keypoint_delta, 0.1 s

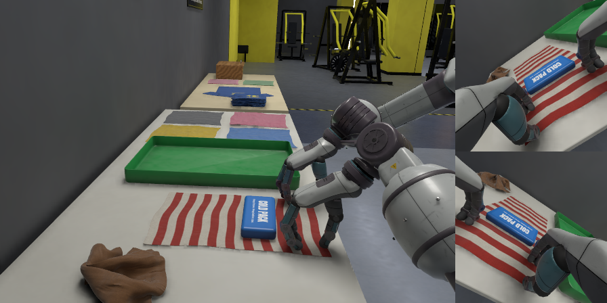R 208 444 950, 0 100 -1, -100 0 9, 35, tips 21 31 153, 30 86 155, 6 86 154. L 192 444 742, -1 100 0, 100 1 -9, 36, tips 21 -30 153, 30 -86 154, 6 -86 154. Base. Camera 465, 1 32 95, 100 -2 0

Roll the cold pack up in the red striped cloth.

R499503500506500499497500500t500499500m500500500 L499504500504500499495499500t501500500i500500501m500500500 B500500500
